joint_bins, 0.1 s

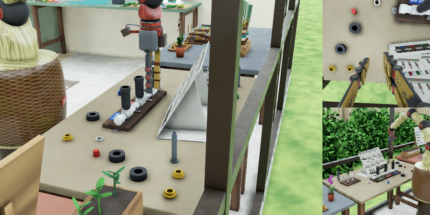R joints 30 31 19 75 1 56 -22, 613 -338 229, -1 1 -100, 16 99 1, 35. Torso joints 274. Base. Camera 743 -1494 633, -8 92 -38, 100 8 -1

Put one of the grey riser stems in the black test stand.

129 140 125 116 128 129 129 64 128 128 128 128
